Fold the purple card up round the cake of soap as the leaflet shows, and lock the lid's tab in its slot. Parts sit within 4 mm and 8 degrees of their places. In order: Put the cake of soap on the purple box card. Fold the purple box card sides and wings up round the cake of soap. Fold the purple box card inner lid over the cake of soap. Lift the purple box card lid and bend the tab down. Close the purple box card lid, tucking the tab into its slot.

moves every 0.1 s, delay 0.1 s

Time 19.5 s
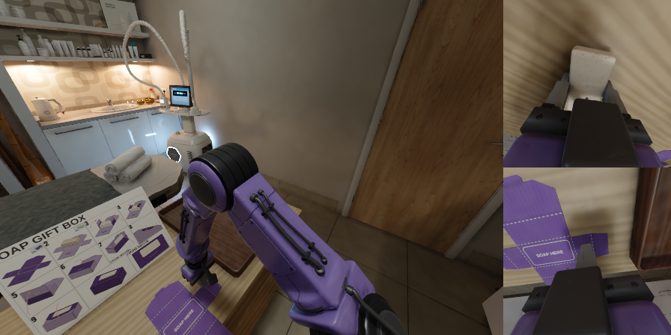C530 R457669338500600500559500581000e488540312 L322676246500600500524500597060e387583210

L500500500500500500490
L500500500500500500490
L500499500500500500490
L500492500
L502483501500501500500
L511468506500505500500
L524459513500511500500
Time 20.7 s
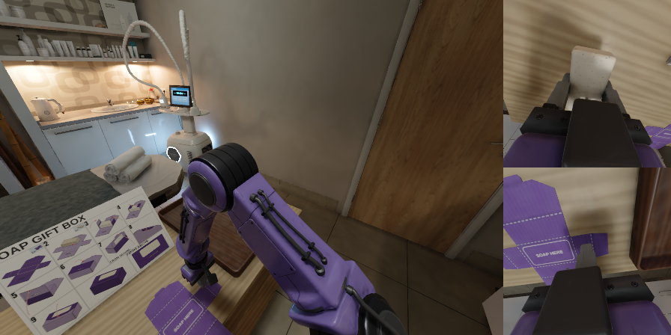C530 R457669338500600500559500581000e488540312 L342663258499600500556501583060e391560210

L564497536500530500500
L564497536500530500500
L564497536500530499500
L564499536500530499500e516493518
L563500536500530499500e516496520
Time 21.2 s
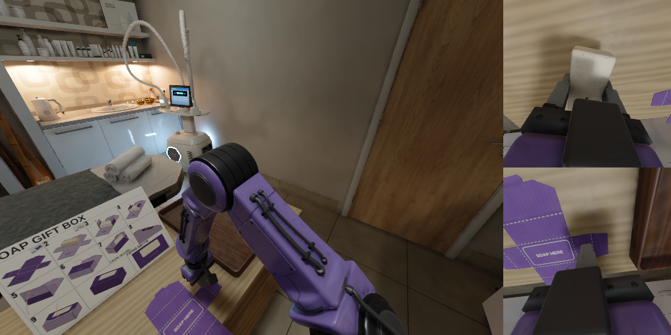C530 R457669338500600500559500581000e488540312 L371662274500600500588500548060e399551218

L563501536500531500500e517499522
L563502536500531500500
L564504535500530500500
L563504535500530500500
L563504535500530500500
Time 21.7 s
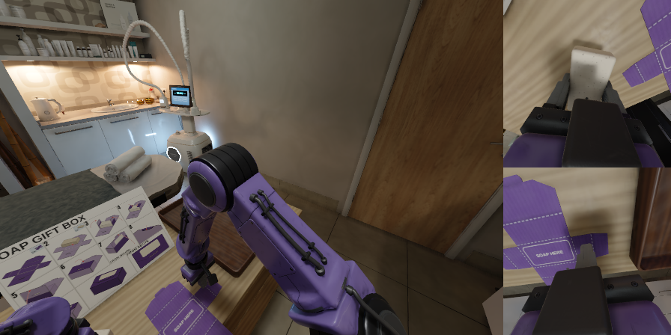C530 R457669338500600500559500581000e488541312 L400664290499600499600501501060e408551229

L563504536500530499500
L563504536500530499500
L563505535501530499500e521520524
L564506535501528500500e516530523
L561508534501524500500e511540521
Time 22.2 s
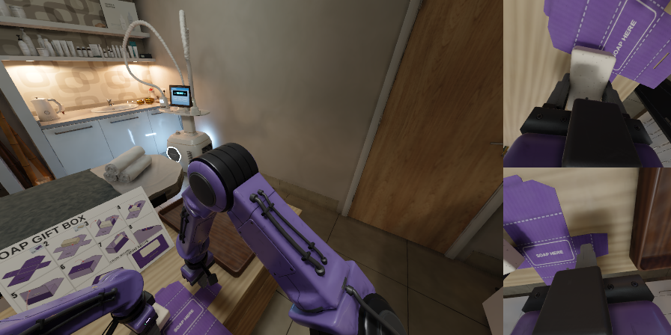C530 R457669338500600500559500581000e488540312 L428666306500600499589500455060e419557241

L550510528501515500500e508539516
L535510521e508532512
L519507511
hold
hold
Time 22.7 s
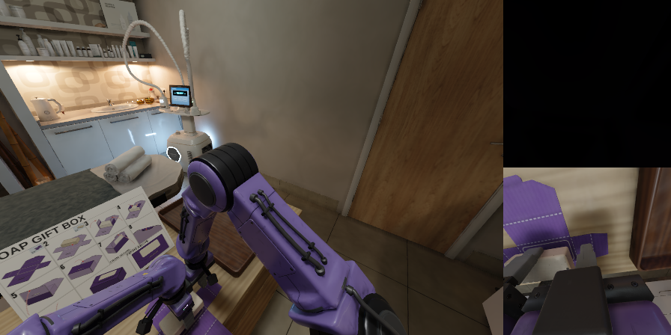C530 R457669338500600500559500581000e488540311 L446670316500600500580500440060e423572248

hold
hold
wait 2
R505498510 L499507500e497509500
R509496520 L498514499e494518500
R514495532 L499517499e494519499
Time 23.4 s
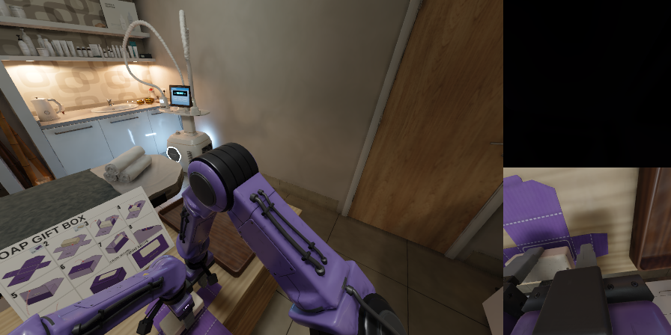C530 R457669339500600500559500581000e488540312 L446671316500600500580500440060e423573248

R517494537 L500512500e495515499
R516494534 L501507500e497511500
R513495526 L500503500e497509500
R507497515
hold
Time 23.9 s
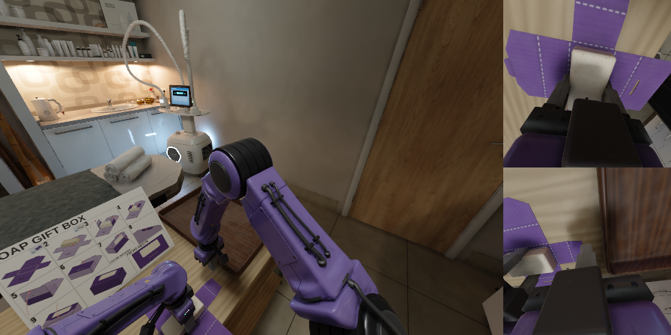C530 R463667353500600500559500581000e495541320 L446676316500600500580500441060e421580247

hold
hold
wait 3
R499499499
hold
hold
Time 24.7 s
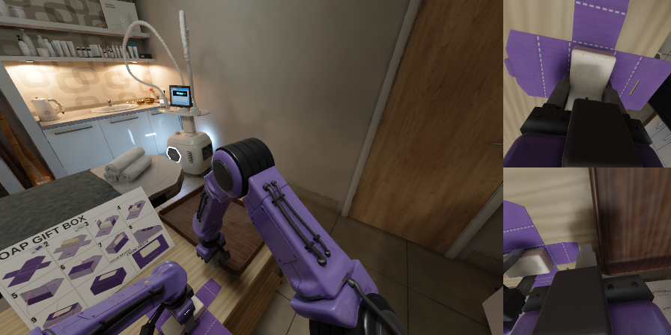C530 R464666355500600500559500581000e495541321 L446676316500600500580500440060e421580247

hold
L500502499500499500518
hold
hold
hold
R500500500 L500497500
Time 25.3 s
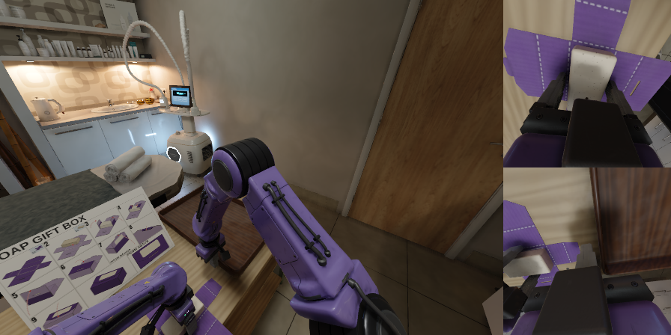C530 R464666355500600500559500581000e495541320 L446677316500600500581500441078e421580247

L498487497
L495476493500499500500
L490470486500491500500
L485472479499480500500
L480482473499468500500e484468482
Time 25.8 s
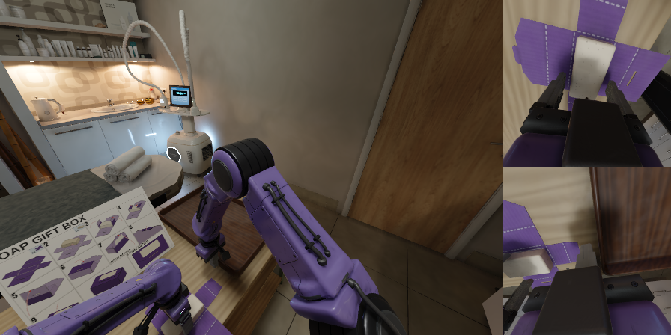C530 R464666355500600500559500581000e495541320 L444669313500600501584501446078e418574245

L478492469499459500500e486471482
L477499468500455500500e487475482
L477501468500453500500
L476502468500453500500
L477502468499454499500
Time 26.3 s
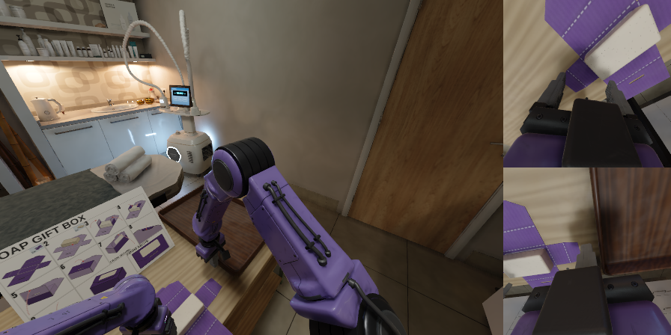C530 R464666355500600500559500581000e496541320 L434666299499600501600500508078e412560237

L479502471499459499500
L483501475499465500500e499484490
L489501485500478500500
L495500493500490500500
hold
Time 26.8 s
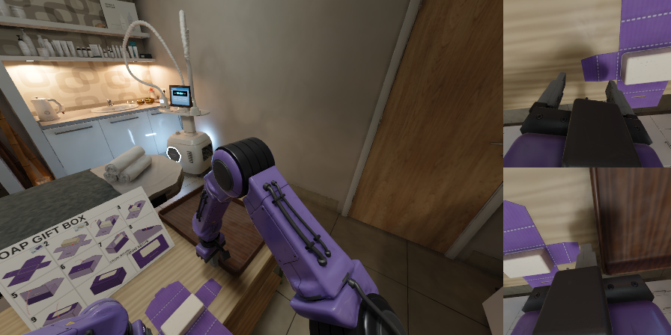C530 R464666355500600500559500581000e496541320 L426666289500600500581500558078e411551232

hold
hold
R499507499 L498507497500494500460
R498515498 L495514493500488500460
R498521497 L494520491500483500460
R498521497 L493520491500483500460
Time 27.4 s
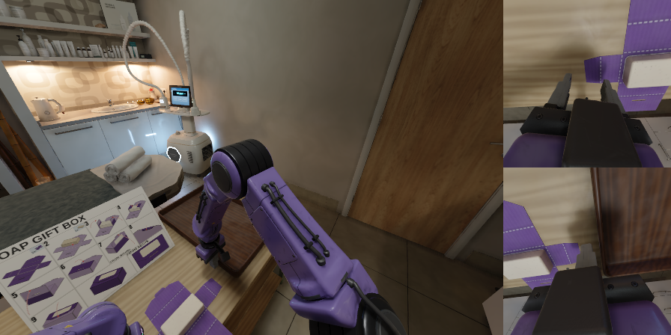C530 R464668355500600500559500581000e494543321 L425668288500600500577500564042e411551233

R498519497 L494519491500484500467
R498517497 L495516492500486500500
R499514498 L496513494500490500500
R500511499 L498510498
R500508500 L500508500
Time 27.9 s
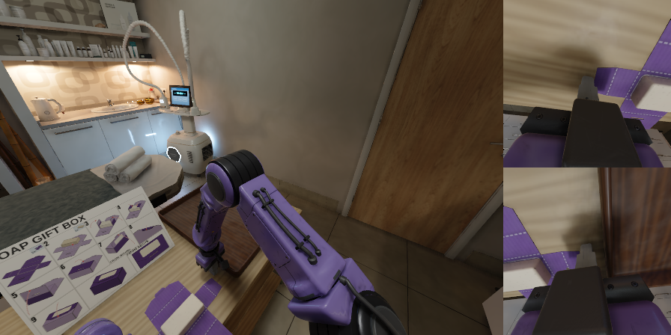C530 R463677353500600500559500581000e491549323 L422677284500600500560500580000e413554235

R500505500 L500505500
L500503500
hold
R500503499
hold
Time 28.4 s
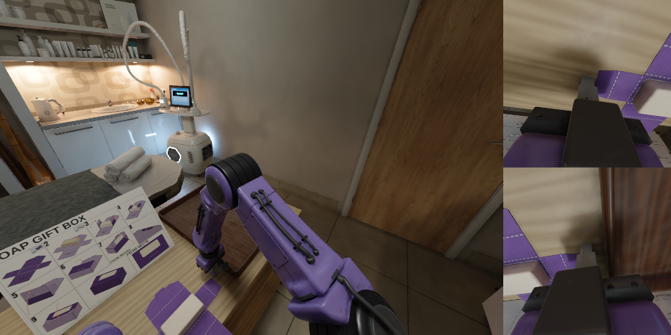C530 R463678354500600500559500581000e491550324 L422678284500600500559500581000e413555237

hold
Le492506496
Le480513489
Le469522483
Le465529479
Le465534476
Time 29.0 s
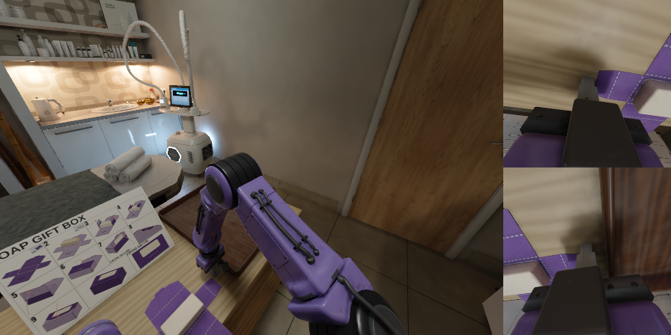C530 R463678354500600500559500581000e491550324 L422678284500600500559500581000e407558233

Le467540475
Le470545474
R500502499 L501502501500500500500e476543476
R498501496 L502501503e487530486
R496501494 L503501505
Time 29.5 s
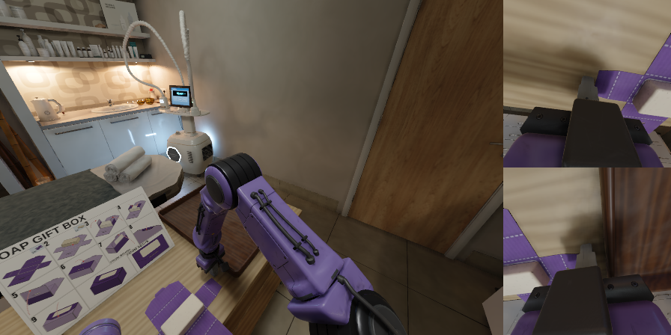C530 R463679354500600500559500581000e491550324 L422679284500600500559501580000e394575222

R496501493 L504501506
R497500496 L504500506
R498498497 L503498504
R498495498 L502495503
R498491497 L502491503
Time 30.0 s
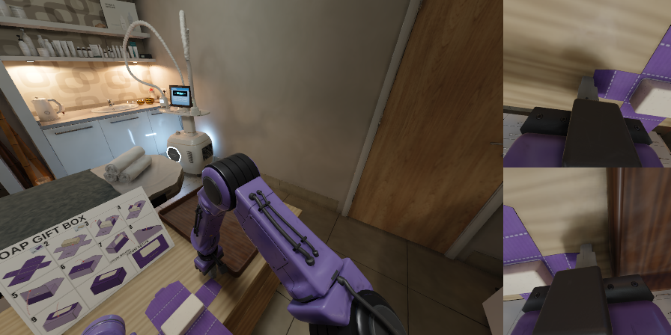C530 R462678352500600500559500581000e490550322 L423678285499600499559501580000e393578222

R497488495 L503487504
R496486494 L504485506
R495486493 L505484507
R494487492 L506486508
R496490495 L504489505503500503500
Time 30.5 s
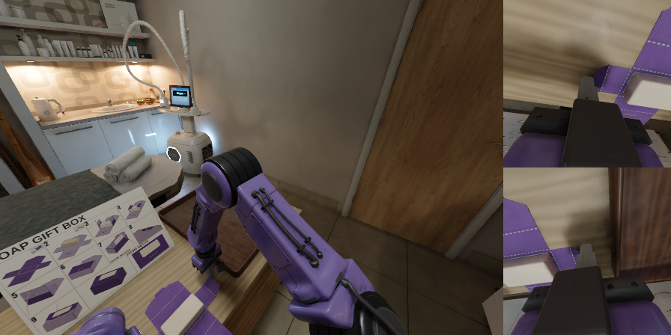C530 R461673350500600500559500581000e490546320 L425673287500600499559501581000e394575222

R503496504 L497495496509500513500e502485499
R509505512 L491502488517500524500e505477500
R509518511 L493514488523500532500e514485515
R504525505 L499520493523501531500e521498528
R501520501 L502516499516501520500e517505524
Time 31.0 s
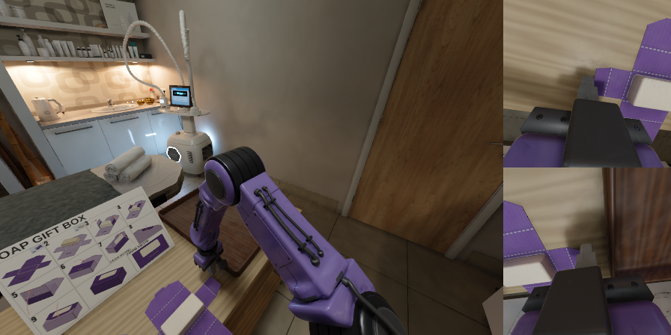C530 R462674352500600500559500581000e492546321 L423673285470593520559502581000e396568224

hold
hold
hold
hold
hold
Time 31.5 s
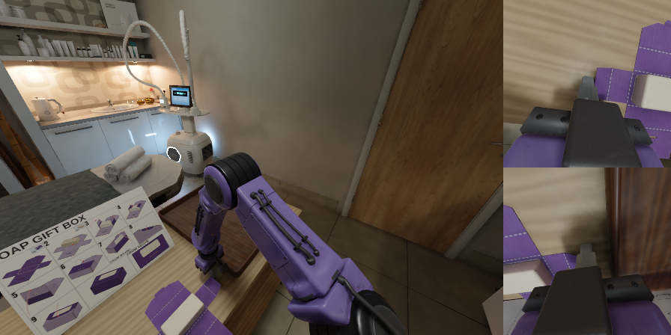C530 R462678352500600500559500581000e490550323 L423676285460587529559500581000e400569230

hold
R500500501
hold
hold
R500501500
hold
